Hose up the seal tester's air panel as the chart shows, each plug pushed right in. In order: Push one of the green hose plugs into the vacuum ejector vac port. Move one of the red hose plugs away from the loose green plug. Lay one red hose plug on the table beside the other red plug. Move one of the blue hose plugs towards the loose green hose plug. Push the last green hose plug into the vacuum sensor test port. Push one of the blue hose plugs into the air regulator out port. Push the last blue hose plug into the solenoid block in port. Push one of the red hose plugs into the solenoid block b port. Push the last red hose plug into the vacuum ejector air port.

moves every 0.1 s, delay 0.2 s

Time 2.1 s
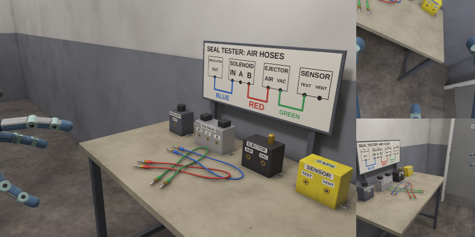C518 R441555371577550540550493413142t500418647i571541647m429541647e362494422

hold
B504500497
B514500491
B528499482
B541498473
B551497467
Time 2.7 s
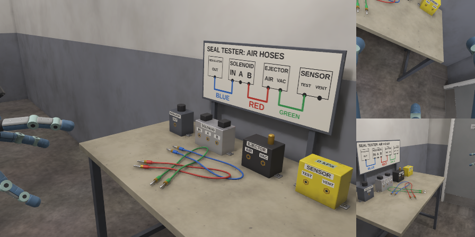C518 R442555372578550539548493413142t500418647i571541647m429541647e364494424

B557497463
B560497461
B560496461
B555496464
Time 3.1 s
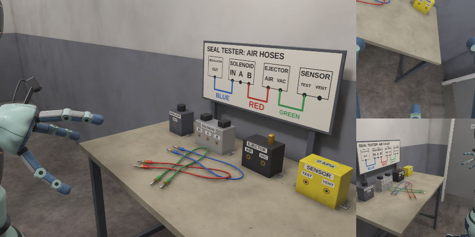C518 R454555382581550530539493408142t500418647i571541647m429541647e380494439

B547497468
B537498475
B525499483
B510500493
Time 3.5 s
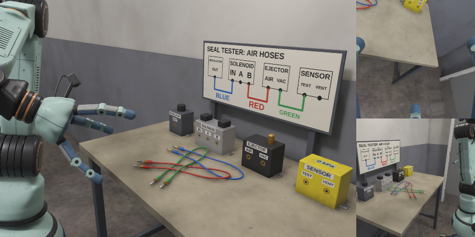C518 R468555390584550521528493404142t500418647i571541647m429541647e401494455

hold
hold
hold
hold
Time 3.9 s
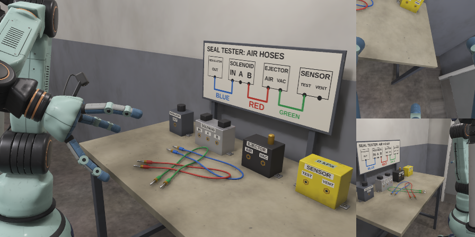C518 R470555391584550519526493404142t500418647i571541647m429541647e406494459

hold
hold
hold
hold
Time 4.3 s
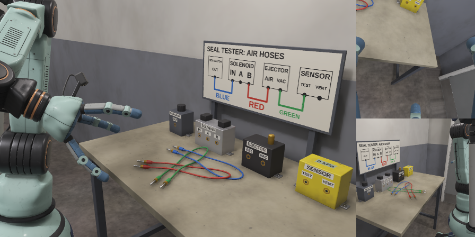C518 R470555391584550519526493404142t500418647i571541647m429541647e406494459

hold
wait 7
R501500499
R503500497499501500500
R507501495497501500500
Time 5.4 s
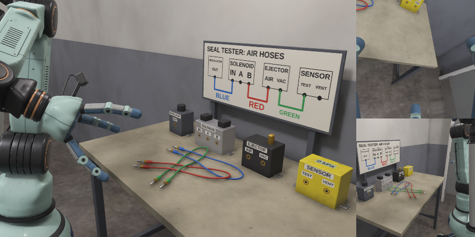C518 R470555391584550519526493404142t500418647i571541647m429541647e406494459

R511502492494502499500
R515502488493503499500
R518502485492504499500
R522502483490505499500
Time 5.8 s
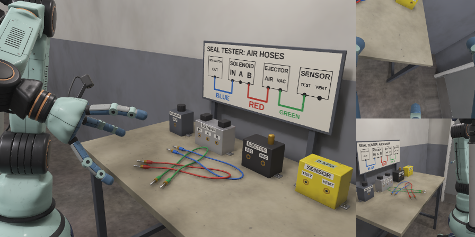C518 R473556389585550516525488404142t500418647i571541647m429541647e406493459

R526502482489505500500
R528502481488506500500
R530501481487508499500
R531501482487509500500
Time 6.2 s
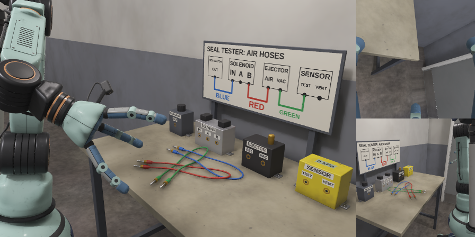C518 R485557380586551501518472406142t500418647i571541647m429541647e405493456

R531502483486510501500
R531503484487511502500
R529505488488512503500
R527506493488512504500
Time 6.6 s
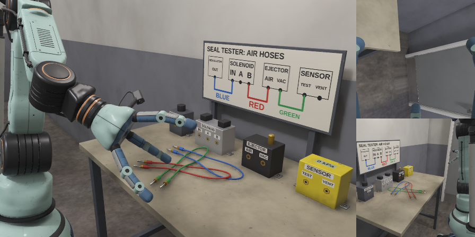C518 R497557372585550483508456410142t500418647i571541647m429541647e404492453

R523509498489512507500
R519512503490513509500
R515514509492513510500
R511518517495514512500
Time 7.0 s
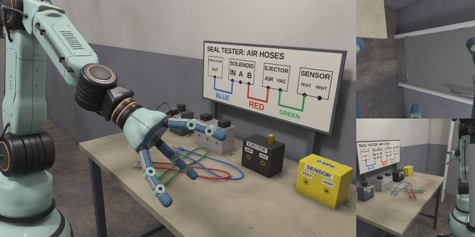C518 R509561368574552457495440420142t500418647i571541647m429541647e406491449

R511518523499516511500
R512520531503518509500
R514521539507522505500
R517522549511527500500
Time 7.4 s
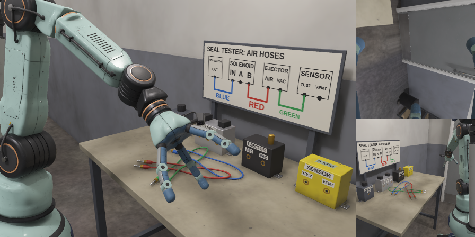C518 R514568374556558441489435425142t500418647i571541647m429541647e410491445

R519522558513530495500
R518522567512532493500
R513522574510533492500
R506521577508532492500
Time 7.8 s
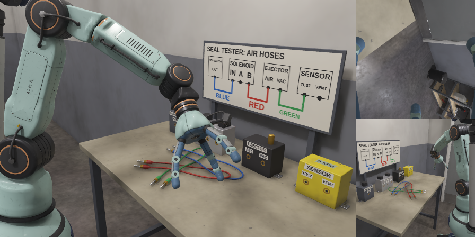C518 R521579399528570434455448427142t500418647i571541647m429541647e424495444

R497520580506531493500
R489518580503529495500
R483515577500526497500
R479513572499523498500
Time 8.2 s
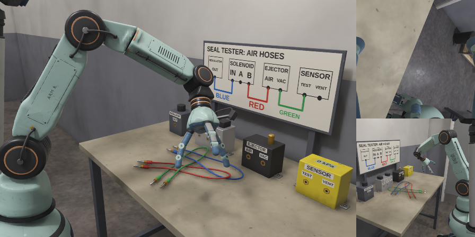C518 R520588434504575434421462452142t500418647i571541647m429541647e441503453

R476510565497520499500
R474507559496517499500
R475504550495514499500
R477503542495512500500
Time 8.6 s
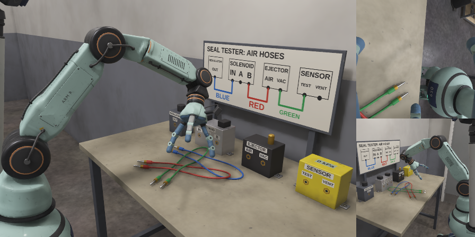C518 R510592465484573433409463481142t500418647i571541647m429541647e449513466

R481502533496510500500
R485501525497507500500
R490500516498505500500
R494500508
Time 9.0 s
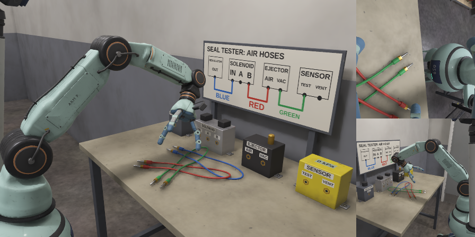C518 R500593481475569432407463497142t500418647i571541647m429541647e451520476

R498500502499501500500
hold
hold
hold
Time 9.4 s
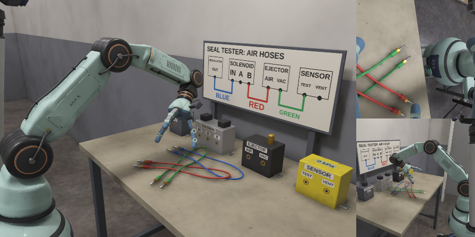C518 R497593486472567431407463502142t500418647i571541647m429541647e451522478

hold
R500502499t500507500i494497500m506497500
R500505498501500500500t500512500i490494500m510494500
R500509497502500500500t500511500i490494500m510494500
R500511496502500499500t500509499i491495499m509495499
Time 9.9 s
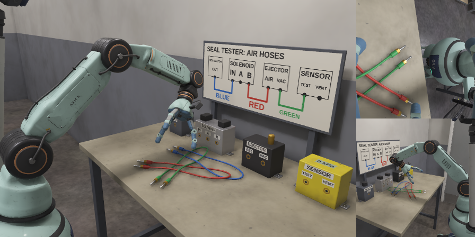C518 R497593486472567431407463502142t500420647i569540647m431540647e451522478

R499513496502500499500t500506500i491495500m509495500
R499514495503500499500t500505500i490494500m510494500
R499514495503500499500t500505500i490494500m510494500
R499514495502500499500t500507500i490494500m510494500
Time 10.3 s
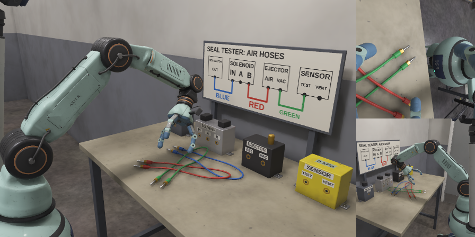C518 R497599484472569433407464501112t500434647i555532647m445532647e451521478

R499514495502500499500t500508500i490494500m510494500
R500514495503500499500t500508500i496498500m504498500
R499515494503500499500t500508500i496498500m504498500
R499515494502500499500t500509500
